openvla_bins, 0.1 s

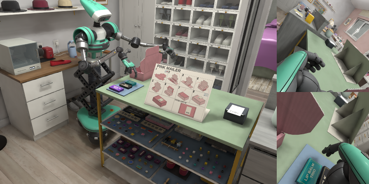R -65 -145 1766, -3 89 45, 80 29 -52, 96, tips 15 -9 124, 23 102 125, 7 103 125, -10 40 67, -21 39 60. L 284 -363 2042, -46 56 -69, -88 -21 42, 60, tips 15 -9 125, 21 -84 125, 4 -84 125, -12 -85 122, -27 -87 109. Base. Camera 1594, 3 -90 -44

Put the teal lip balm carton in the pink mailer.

128 139 133 127 130 128 255 128 128 128 128 128 128 128 128 128 128 128 128 128 128 128 128 128 128 128 128 128 159 128 128 128 128 128 128 128 128 128 128 128 128 128 128 128 128 128 128
